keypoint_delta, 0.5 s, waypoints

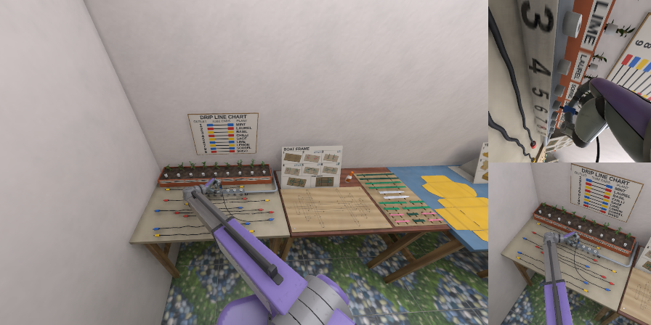R -141 828 714, 91 42 6, -5 -4 100, 0, tips 17 36 105, 20 57 103, 7 32 69, -8 28 63, -17 31 56. Base. Camera 893, 0 64 76, 100 0 0

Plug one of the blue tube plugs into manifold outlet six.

R502515500501500495500499504t503521485i503482486m500500501r500500500l501500502 B500499500
